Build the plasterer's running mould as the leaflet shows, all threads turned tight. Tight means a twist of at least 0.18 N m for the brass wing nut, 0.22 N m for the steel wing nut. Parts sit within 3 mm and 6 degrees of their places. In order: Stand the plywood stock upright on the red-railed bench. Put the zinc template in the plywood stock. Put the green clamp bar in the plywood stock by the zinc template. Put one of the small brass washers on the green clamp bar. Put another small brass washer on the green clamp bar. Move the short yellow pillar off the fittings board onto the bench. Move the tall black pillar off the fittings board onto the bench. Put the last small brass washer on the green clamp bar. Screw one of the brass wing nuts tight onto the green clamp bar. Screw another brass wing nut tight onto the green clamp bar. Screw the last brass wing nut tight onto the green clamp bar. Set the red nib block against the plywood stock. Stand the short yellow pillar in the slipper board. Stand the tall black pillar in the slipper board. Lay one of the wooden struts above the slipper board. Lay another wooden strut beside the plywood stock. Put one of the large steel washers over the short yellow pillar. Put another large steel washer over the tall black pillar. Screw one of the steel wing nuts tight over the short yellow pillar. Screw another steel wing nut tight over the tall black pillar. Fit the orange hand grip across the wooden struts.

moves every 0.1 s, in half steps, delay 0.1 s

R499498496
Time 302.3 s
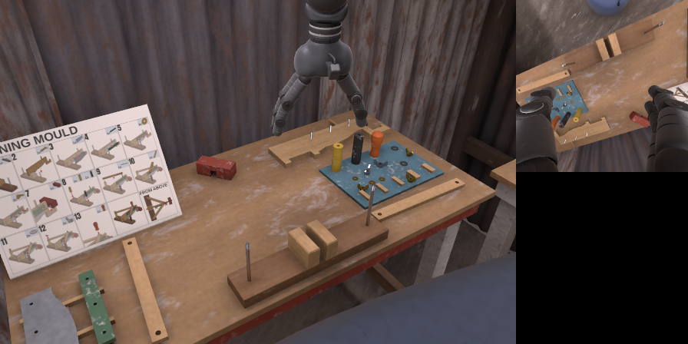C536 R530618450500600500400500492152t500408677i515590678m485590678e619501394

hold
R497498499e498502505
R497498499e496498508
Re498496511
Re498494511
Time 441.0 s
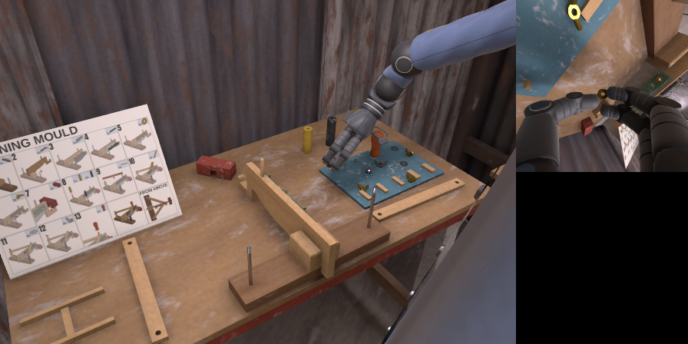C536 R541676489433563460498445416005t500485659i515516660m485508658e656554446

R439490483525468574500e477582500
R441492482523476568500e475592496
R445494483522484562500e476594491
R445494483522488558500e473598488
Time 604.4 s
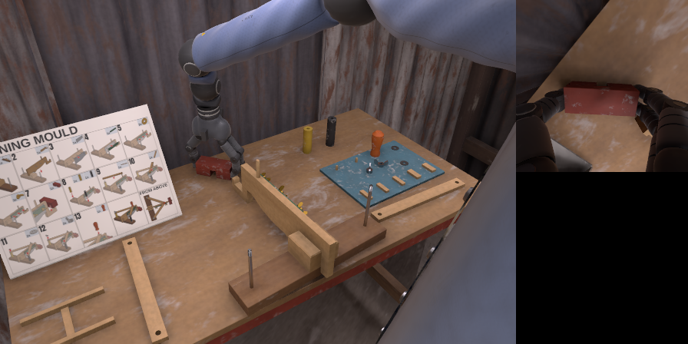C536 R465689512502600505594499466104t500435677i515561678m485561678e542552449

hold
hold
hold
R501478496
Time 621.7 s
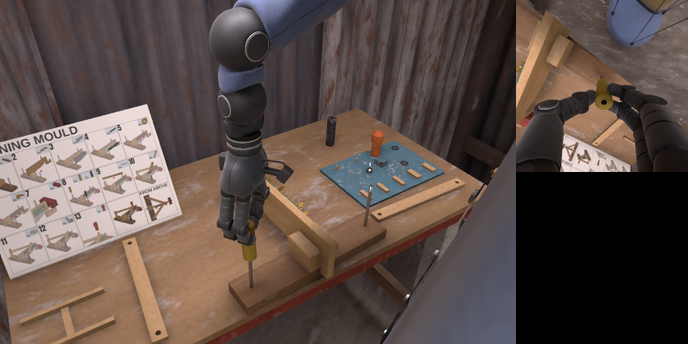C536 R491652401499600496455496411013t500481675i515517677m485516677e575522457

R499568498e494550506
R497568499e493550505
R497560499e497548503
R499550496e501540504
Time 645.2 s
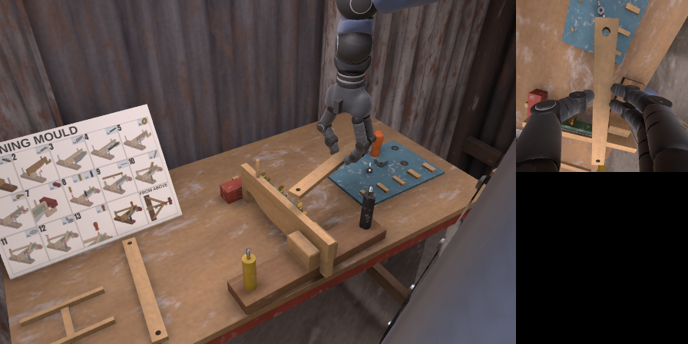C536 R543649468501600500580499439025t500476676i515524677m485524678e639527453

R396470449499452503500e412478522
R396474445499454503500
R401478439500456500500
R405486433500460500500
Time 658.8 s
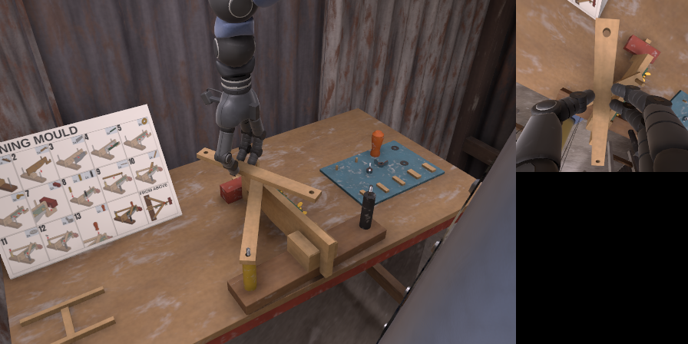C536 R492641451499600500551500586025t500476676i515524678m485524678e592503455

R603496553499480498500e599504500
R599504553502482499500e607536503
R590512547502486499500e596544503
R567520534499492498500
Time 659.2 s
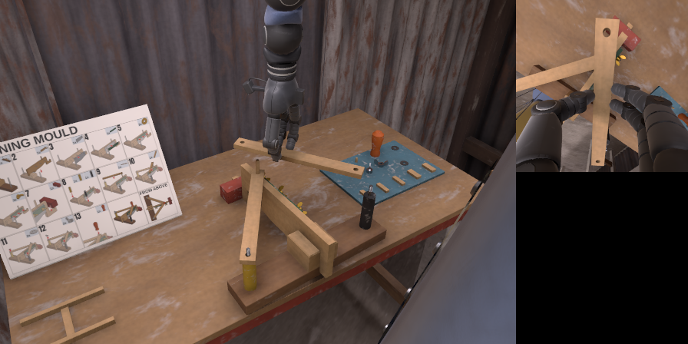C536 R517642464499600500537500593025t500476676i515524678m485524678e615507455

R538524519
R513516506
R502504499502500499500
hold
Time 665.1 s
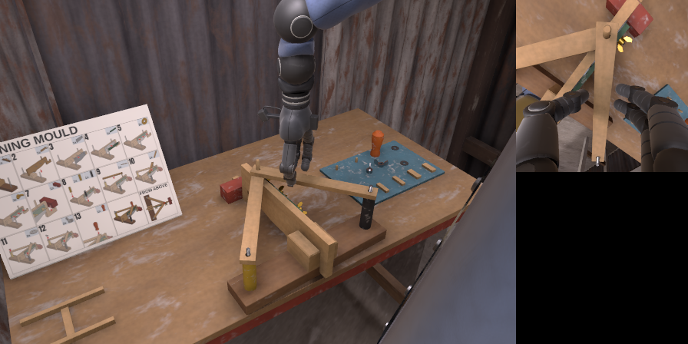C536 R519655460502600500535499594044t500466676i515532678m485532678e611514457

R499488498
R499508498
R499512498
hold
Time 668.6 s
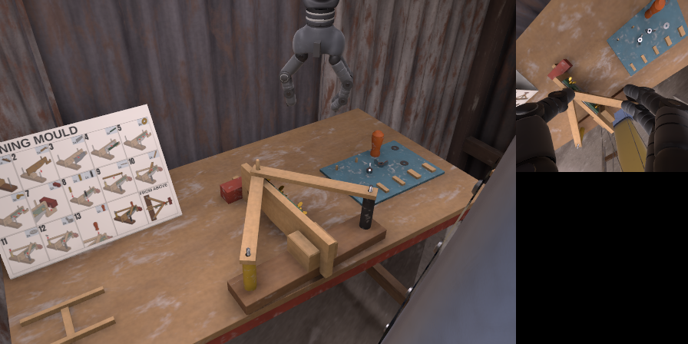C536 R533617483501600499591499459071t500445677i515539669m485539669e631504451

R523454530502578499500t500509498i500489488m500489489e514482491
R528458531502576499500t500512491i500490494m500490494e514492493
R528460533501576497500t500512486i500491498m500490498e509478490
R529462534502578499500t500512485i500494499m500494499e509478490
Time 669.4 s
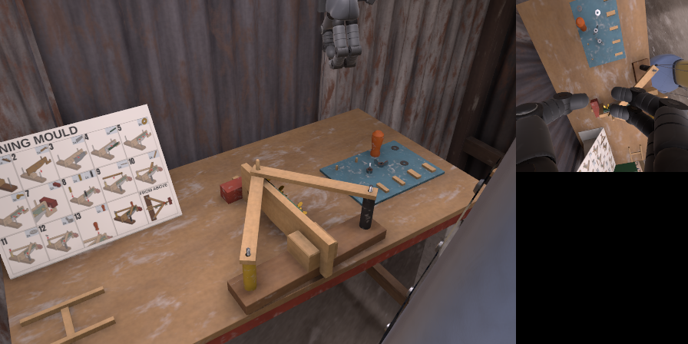C536 R546603498501600499505499400030t500470659i515522660m485522660e638495446

R538476536502578499500t500506500e511500496
R540482537502578499500t500504499i500499499m500499499e513516502
R543490538500578500500t500506497i500495498m500496498e513518502
R545496539500578500500t500501500i500499500m500499500
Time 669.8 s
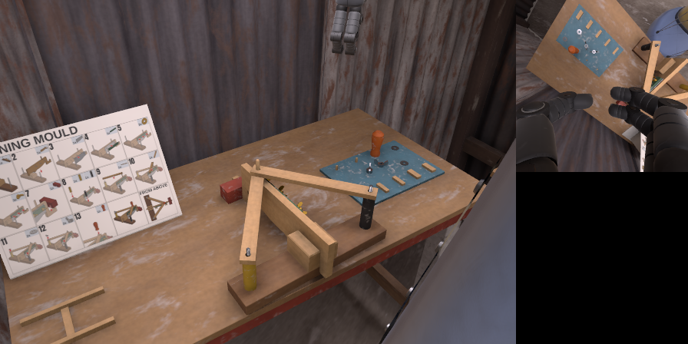C536 R556600507500600499443500418020t500477657i515520659m485520659e642496445

R547500537501576497500t500504499i500497499m500497499
R547506537501578497500t500500502i500502501m500502501
R547512537502578499500t500500501
R548522534502576499500
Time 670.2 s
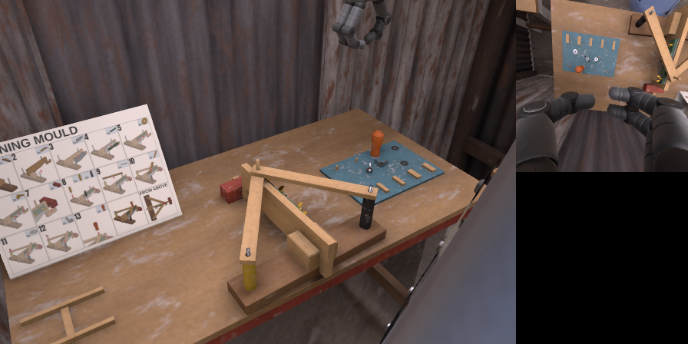C536 R565602515501600499410500456020t500478658i515520660m485520659e646501445

R550530534502578499500
R549538532502578499500
R551546531500578500500
R553554530501576502500e513542506
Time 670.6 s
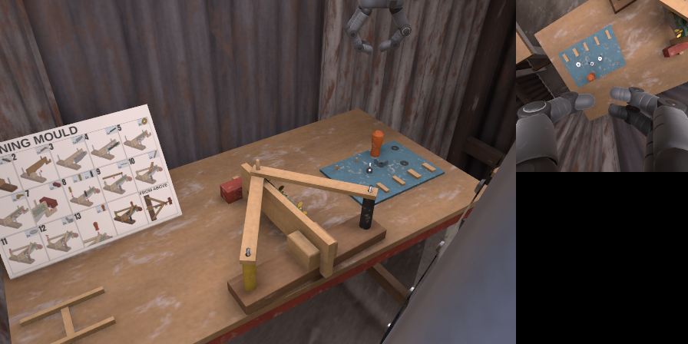C536 R576611523501600499401501514021t500477658i515521660m485521660e650509446

R553568530503566501500e512540504
R557582529502546499500e508544506
R558594528502526499500e506548506
R556604527
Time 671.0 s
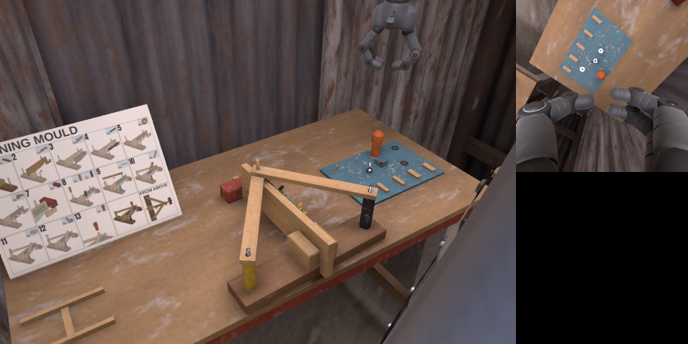C536 R589629530500600499413501549021t500477658i515521660m485521660e653518446

R550610523
R546614518
R541614513e491552510
R535616509e485554512
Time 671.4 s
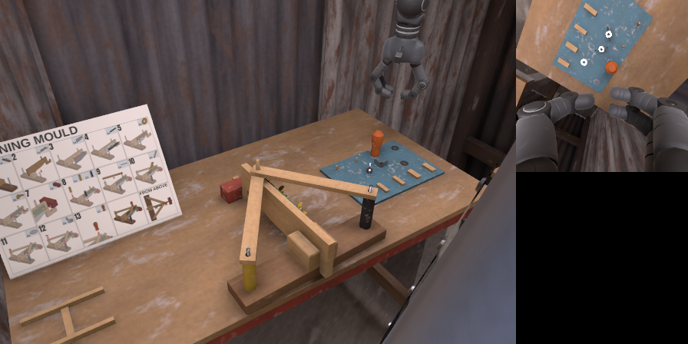C536 R600657535501600499413501550021t500477658i515521660m485521660e652529448

R528614507e479556514
R521612505e472558516
R511596502
R506570498e483558506
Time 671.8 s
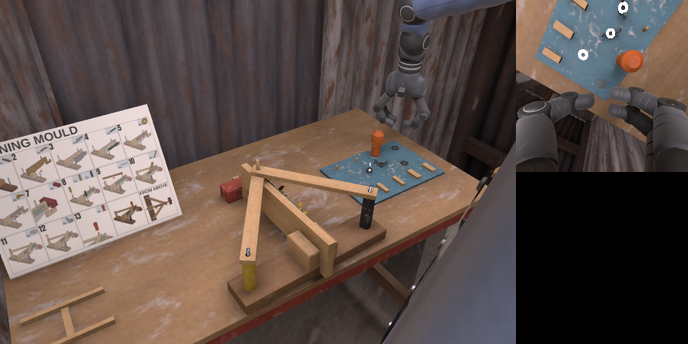C536 R604678537501600499413501550021t500477658i515521660m485521660e647539450

R501542496e489550506
R501516496
hold
hold
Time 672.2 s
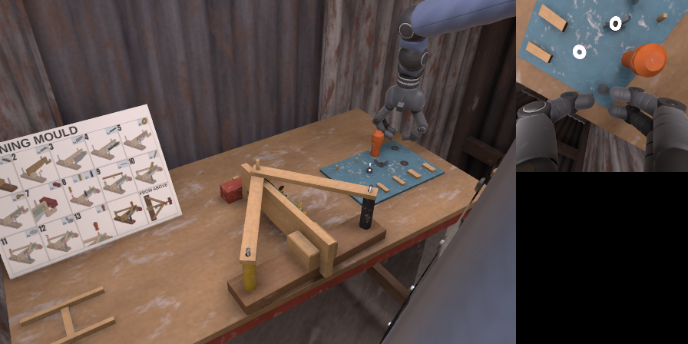C536 R605684537501600500413501549021t500477658i515521660m485521660e648545450

hold
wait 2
R499496498
hold
hold
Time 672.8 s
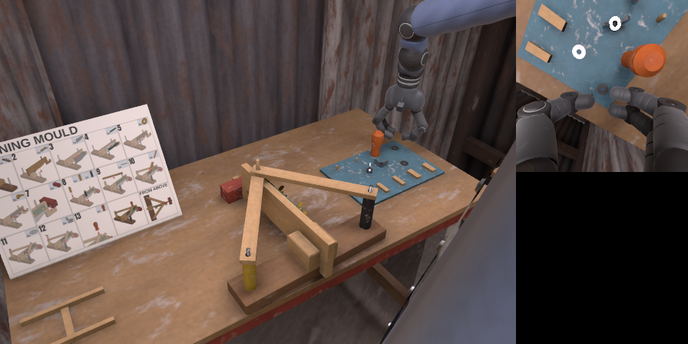C536 R605684537501600500413501549021t500477658i515521660m485521660e648545450

hold
R498514494500502500500
R499530492
R500538494502502499500
R499532498
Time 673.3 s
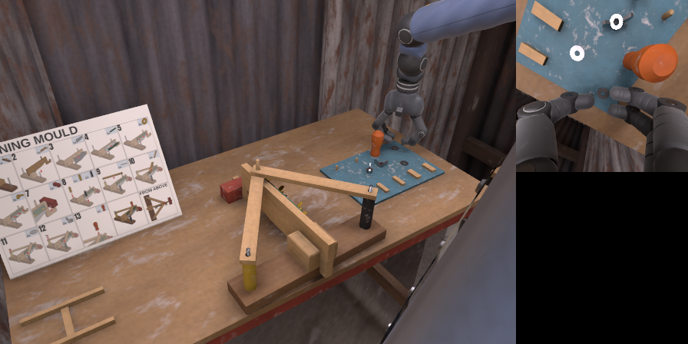C536 R605691537501600500414501551021t500477658i515521660m485521660e646548451

R499526496
R499514496500500500500
R499506496
hold
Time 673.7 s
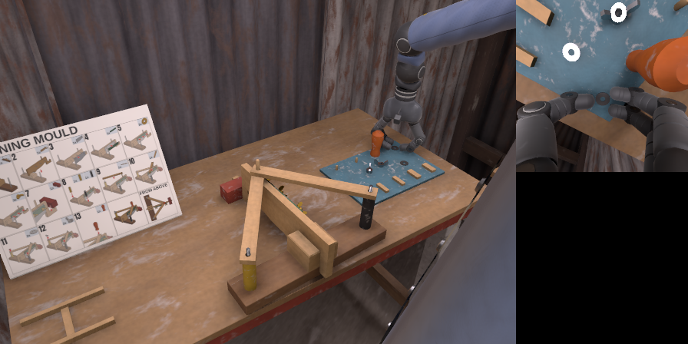C536 R604694537501600500414501551021t500477658i515521659m485521659e645550451

Ri500501501
Rm500501501
hold
R501500496i500502501
R501498496t500504501i500497501m500497501
Rt500505501i500496501m500496501
Ri500496500m500495500
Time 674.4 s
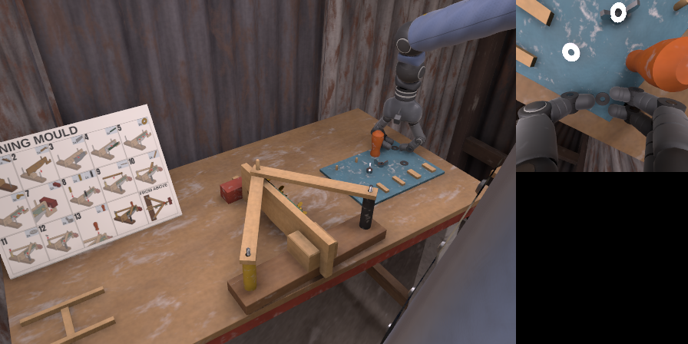C536 R604694537501600500414501551015t500481659i515518660m485518660e645550451

Rt500504500i500495500m500495500
Ri500495500m500495500
Rt500499500i500495500m500499500
Rt500500499i500500499
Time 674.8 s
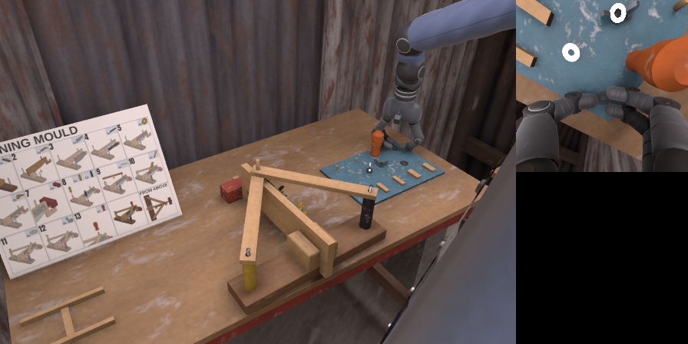C536 R604694537501600500414501551011t500482659i515515660m485515660e645550451

Rt500502498i500499499m500499499
Rt500503498
Ri500498499m500497499
Rt500503499
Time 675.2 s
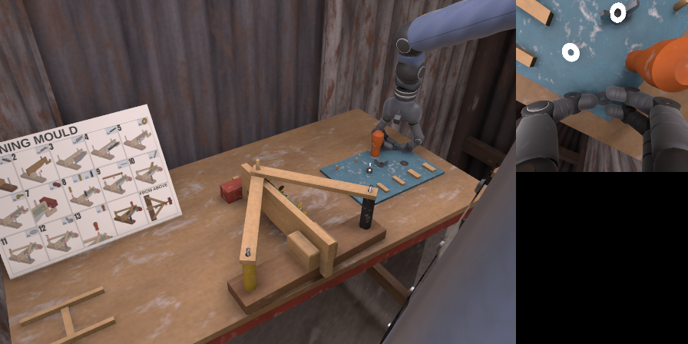C536 R604694537501600500414501551011t500482658i515515660m485516660e645550451

hold
hold
R503486497
R501470497
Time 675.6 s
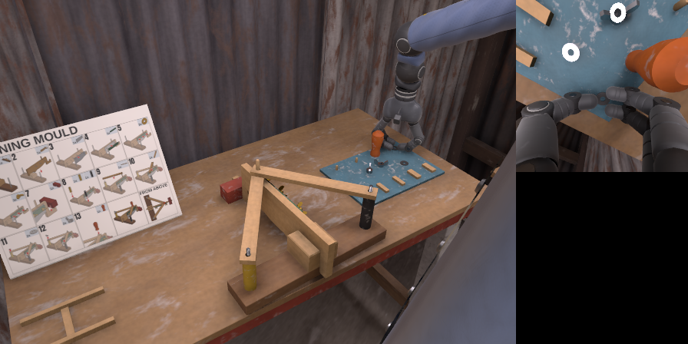C536 R605692537501600500414501551011t500482658i515515660m485515660e645550451

R501454502500498500500
R499438504500494500500e493474505
R491414503500492500500e496462506
R473396496500490500500e499454503
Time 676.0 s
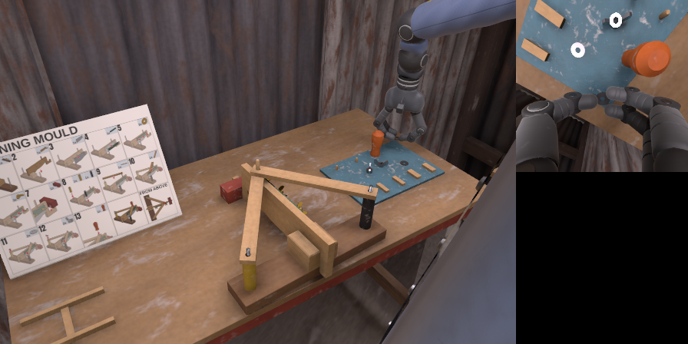C536 R604681538501600500412500548011t500482658i515515660m485515660e648543450

R450394477500486500500
R432402456499484498500
R418420440499482498500
R409438428497480499500e487476505
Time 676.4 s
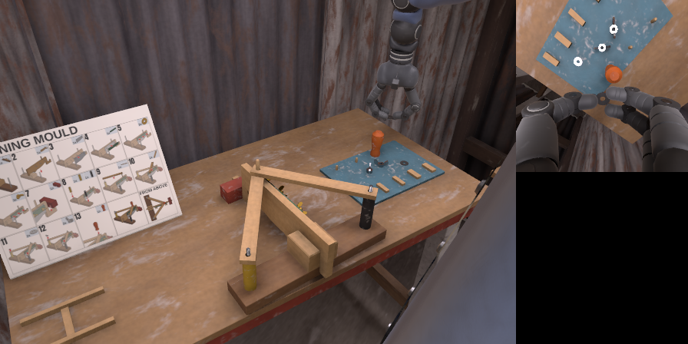C536 R588659528501600501406500535011t500482658i515515660m485515660e651533449

R409452419497480499500e483478506
R407460416498480501500e481482507
R410470411498480501500e481490507
R409470407498478501500e475488508
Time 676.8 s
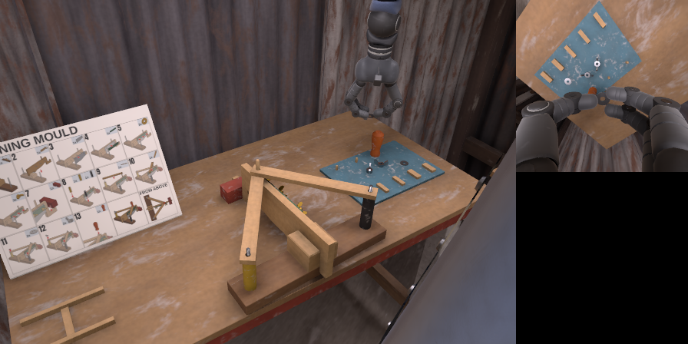C536 R568651511501600501402501520011t500482658i515515660m485515660e650528449

R412478404498478501500e470488510
R414480403498476501500
R415484400498476501500
R417488400496478501500e460496514
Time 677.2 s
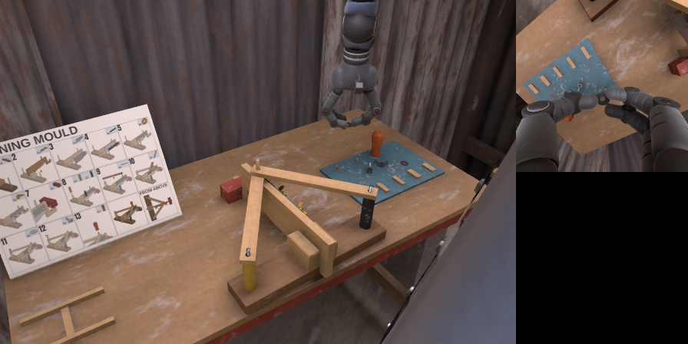C536 R550648490501600501400501503011t500482658i515515660m485515660e644525451

R419490399496478501500e452490514
R417490395498476501500
R421494394498476501500
R423496393498478501500i500498500e442500516
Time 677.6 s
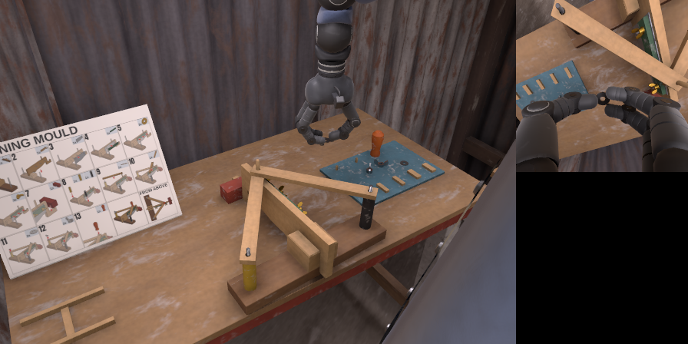C536 R534647472501600501401501488011t500482658i515515660m485515660e633523454

R425498393498478501500e436498516
R427500392498478501500t500504498e427498515
R428502389498480501500m500496499e424500513
R430504389498480501500e422504512
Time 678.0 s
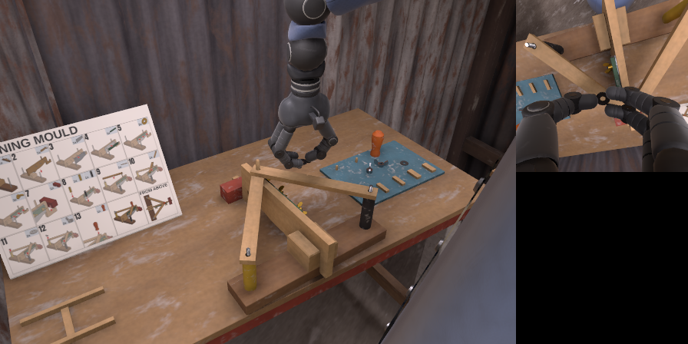C536 R516647446501600501404501470010t500482658i515515660m485515660e617522457

R432506390498480501500e417508510
R434508387498482501500e414508509
R436510389500484500500e409512506
R437514386500484500500t500503499e401516502
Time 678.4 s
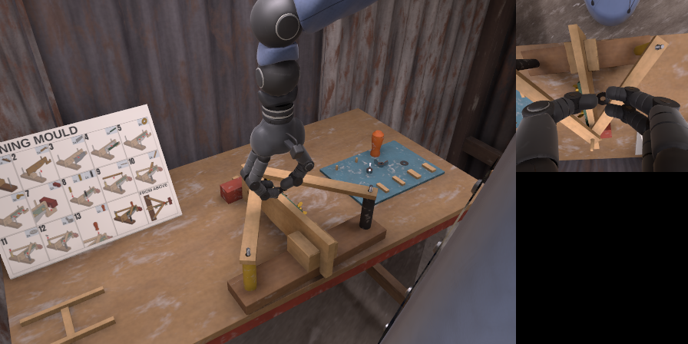C536 R503649425501600501409501459010t500482658i515515660m485515661e596523459

R441520391498486501500t500502499m500497498e399520497
R446524400498488501500e407526494
R463528424t500503499e435528495
R479528452
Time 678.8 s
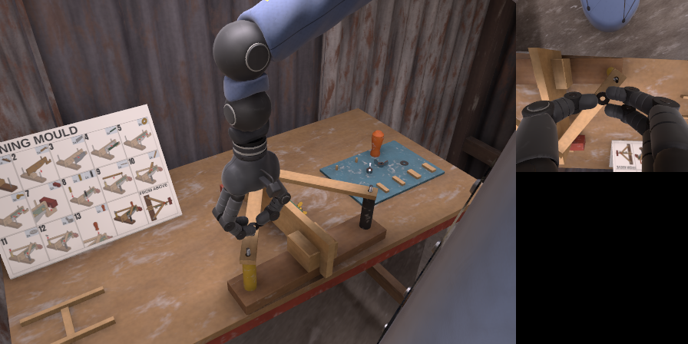C536 R492656404501600500412501452010t500482659i515515660m485515660e574527458

R491514480
hold
R501498497
hold
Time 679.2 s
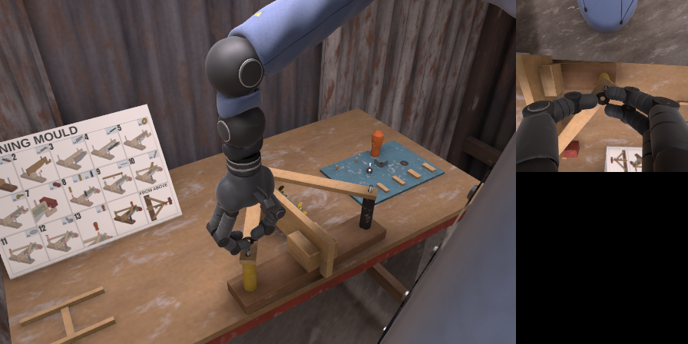C536 R491657403500600500412500452010t500482659i515515660m485515660e572529458

R498498494
R497502486503500501500
R497506480
R499510485502500499500
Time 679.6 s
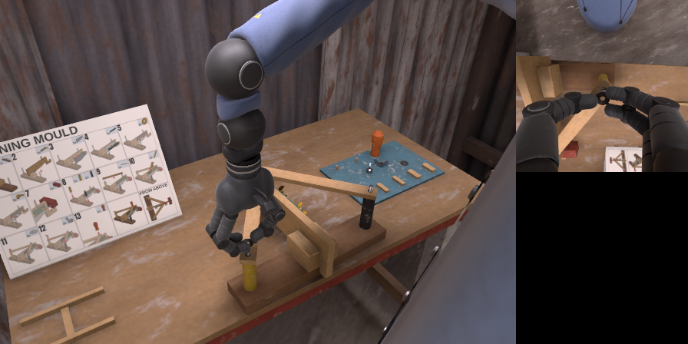C536 R491659400500600501412500452010t500482659i515515660m485515660e570530457

R501508496
R500508500
R500506500
R500504500
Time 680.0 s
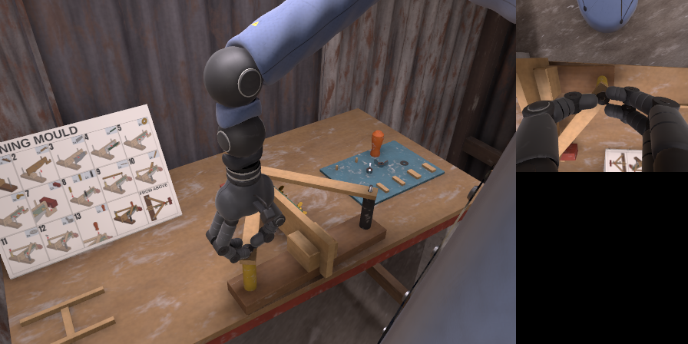C536 R491661401500600501412501452010t500482659i515515660m485515660e570531457

R497502499
R499500498
R501500497
R503500497i500498498
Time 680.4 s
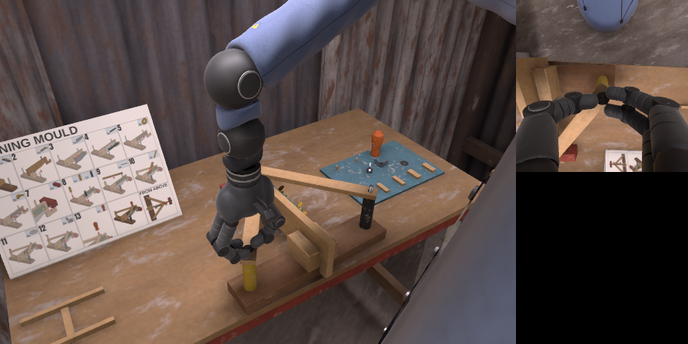C536 R491661401500600501412501452009t500483659i515515660m485514660e570532457

R502500493
R500500494i500497498
R498502494
R496502495t500503498m500497499
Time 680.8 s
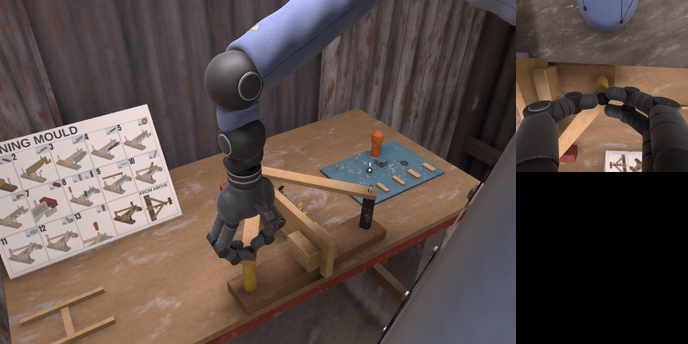C536 R491662400500600501412501452009t500483659i515515660m485515660e569533457

R495502498
R497506499t500503498i500498499m500498499
R501510497
hold
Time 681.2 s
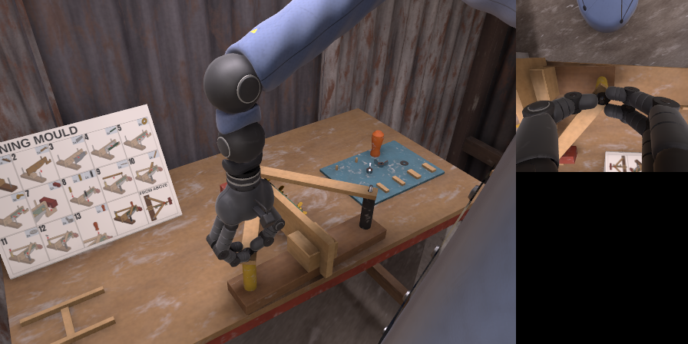C536 R491664401500600501412501452009t500482659i515515660m485514660e569534457

hold
R499498498
hold
hold
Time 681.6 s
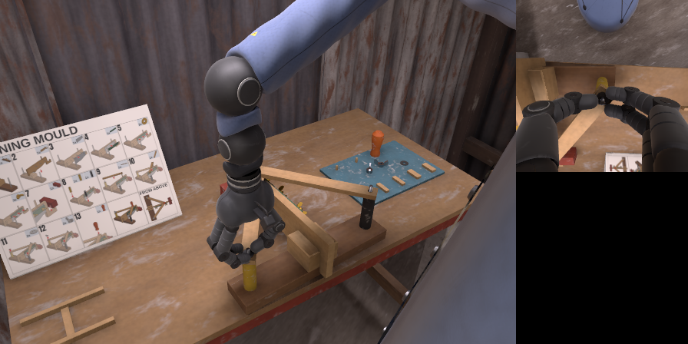C536 R491664401500600501412501452009t500483659i515515660m485515660e569534457

hold
Rt500501500i500499500m500499500
Rt500500501i500499500m500499500
Rt500498500i500502500m500502500
Rt500497500i500503500m500503500
Rt500495500i500505500m500505500
Rt500495500i500505500m500505500
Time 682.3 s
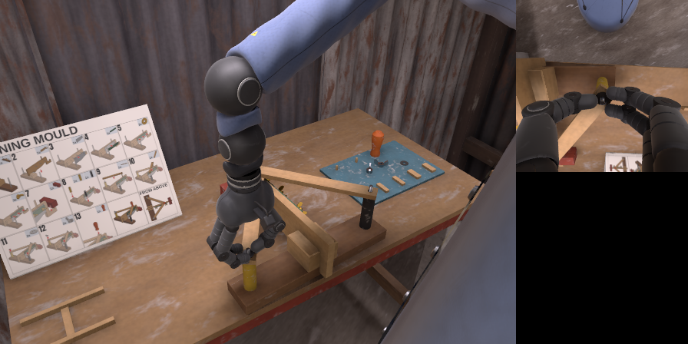C536 R491664401500600501412501452013t500481659i515517660m485517660e569534457

Rt500495500m500504500
hold
Rt500499500i500501500
Rt500501500
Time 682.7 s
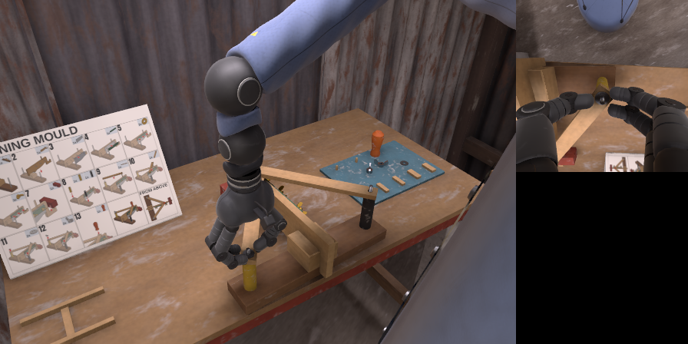C536 R491664401500600501412501452022t500476658i515521660m485521660e569534457

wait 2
R499480496
R501462497e511474501
R508452504e520462502
R517456513
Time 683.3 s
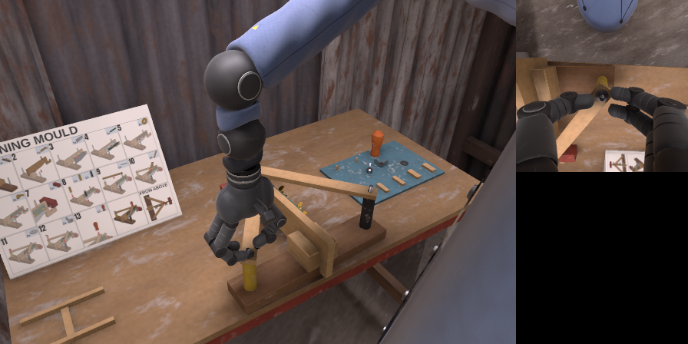C536 R492658401500600501412501452022t500477658i515521660m485521660e571529457

R539468539500498500500
R564482563500494500500
R581488580500492500500e630490510
R587494586500492500500e630492502
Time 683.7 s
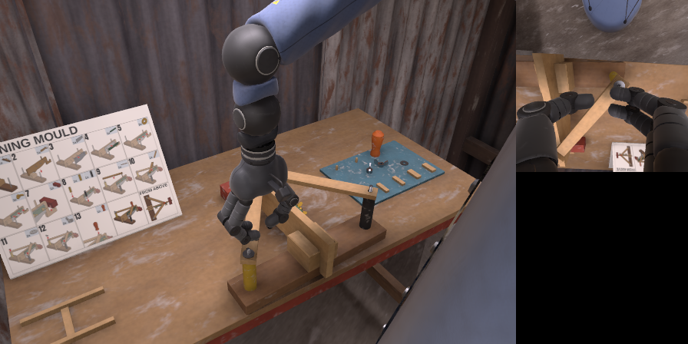C536 R504653414500600501414500449022t500477658i515521660m485521660e591525459

R588498588499492498500e630500497
R588500588499492498500e626502490
R588502588502492499500e622504485
R589504588502490499500e618506480
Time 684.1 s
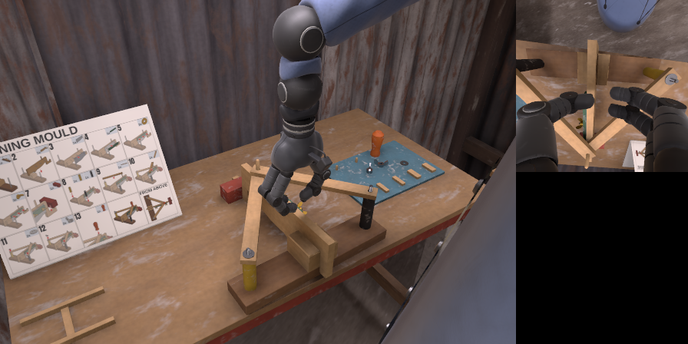C536 R524654434500600500418500443022t500477658i515521660m485521660e619525457

R588504588502490499500e610508477
R588506590502490499500e601510474
R588506590502490499500e592510472
R588510588501490497500e584512473
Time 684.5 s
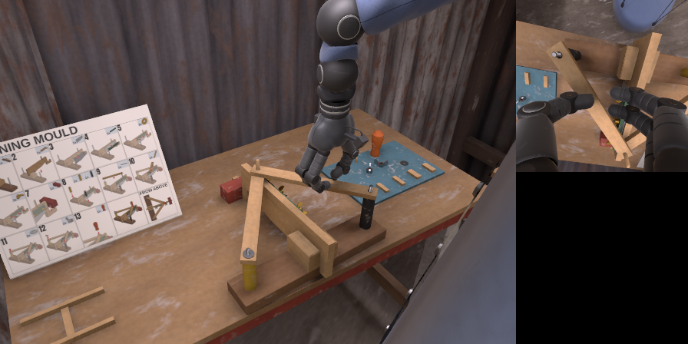C536 R544656454500600500422500437022t500477658i515521660m485521660e642526452

R588510588502490499500e577514471
R588510588502490499500e571512471
R588510588502490499500e560512473
R587512586502490499500e551514476
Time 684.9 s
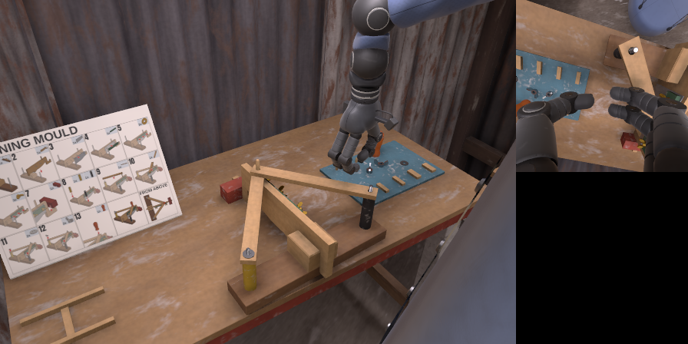C536 R563659473500600500428500431022t500477658i515521660m485521660e657528446

R588514588502492499500e545514478
R588518588502492499500e531512485
R588524588501492497500e523516488
R585524587504492499500e513514494
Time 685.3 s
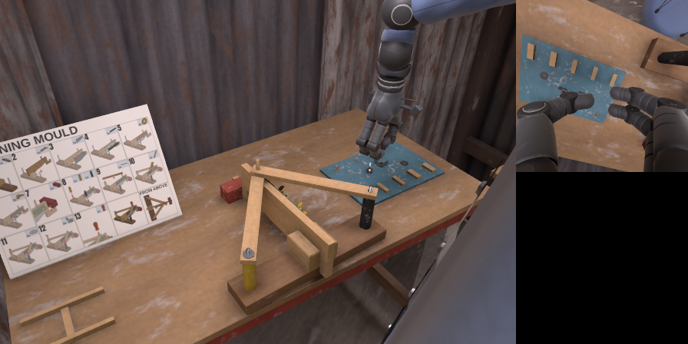C536 R580662490500600499432499427022t500477658i515521660m485521660e665530442

R587534586504494499500e511520494
R581538582502494499500e497514503
R572554573e487526511
R558558563
